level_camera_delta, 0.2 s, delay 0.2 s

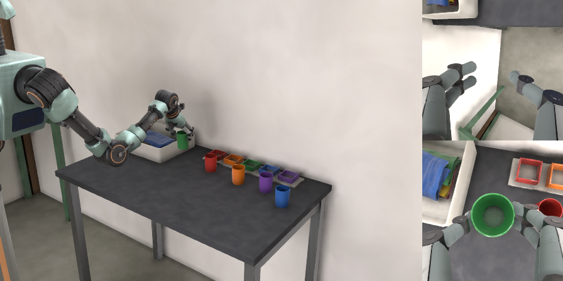R -130 695 1738, 20 85 49, 92 0 -39, 45, tips 0 -31 146, 12 32 147, -12 30 146. L -652 677 1889, 34 86 37, -52 50 -69, 46, tips 0 32 145, 12 -31 146, -12 -31 147. Base. Camera 844, 0 38 92, 100 1 0

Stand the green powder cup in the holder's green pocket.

R541498503500524499485t500509498i500493499m500493499 L500500500500500500499t500500500i500500500m500501500 B500500500
